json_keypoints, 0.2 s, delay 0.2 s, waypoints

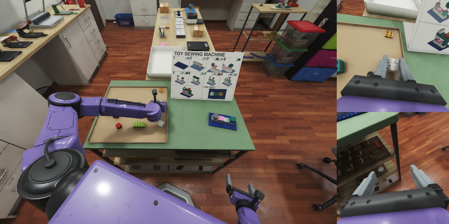R 336 -260 719, 82 0 -57, 0 -100 0, 94. L 587 280 815, 79 20 -57, 24 -97 0, 31. Base. Head 23 54. Camera 118 29 1432, 54 23 -81, 39 -92 0
{"right": {"points": [237.5, -259.6, 787.9, 335.8, -202.7, 719.1, 335.8, -316.7, 719.2]}, "left": {"points": [491.7, 255.9, 884.2, 593.0, 254.9, 815.2, 580.9, 304.1, 815.3]}, "base": [0.0, 0.0, 0.000], "head": [0.401, 0.938]}

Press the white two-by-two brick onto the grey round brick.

{"right": {"points": [236.9, -259.5, 788.0, 335.5, -202.5, 719.5, 335.4, -316.5, 719.4]}, "left": {"points": [492.3, 236.9, 922.2, 590.1, 249.9, 853.1, 585.1, 270.5, 853.2]}, "base": [-0.2, 0.0, 0.000], "head": [0.396, 0.934]}
